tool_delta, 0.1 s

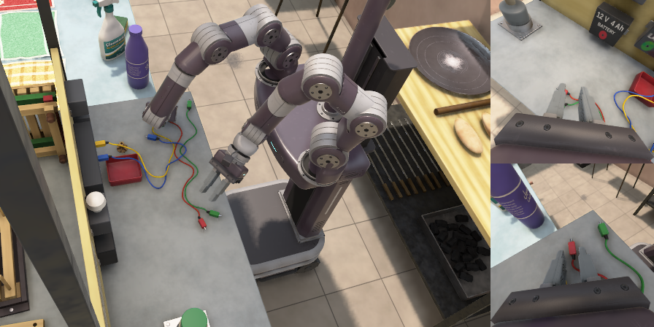R -89 1287 1065, 6 71 71, 100 0 -8, 27. L 69 1198 700, -49 71 -51, -72 0 69, 27. Base. Camera 1324, 12 82 56, 99 -14 0

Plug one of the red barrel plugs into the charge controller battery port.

R500500518500500500500 L500500500 B500500500
